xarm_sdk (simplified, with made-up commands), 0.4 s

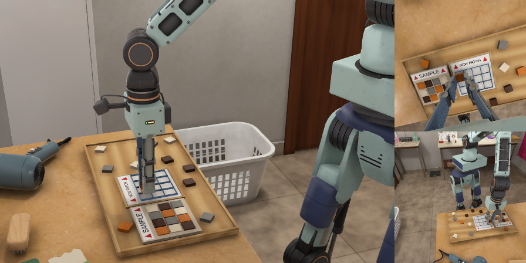R 574 -174 57, 1 0 -100, -34 -94 -1, 23. Base. Camera 1099 660 653, -55 -70 -44, -79 62 0
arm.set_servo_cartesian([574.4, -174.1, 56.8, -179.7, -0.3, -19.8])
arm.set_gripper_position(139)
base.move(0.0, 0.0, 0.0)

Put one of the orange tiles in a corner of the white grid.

arm.set_servo_cartesian([573.9, -175.0, 45.8, -179.7, -0.1, -19.9])
arm.set_gripper_position(125)
base.move(0.0, 0.1, 0.0)
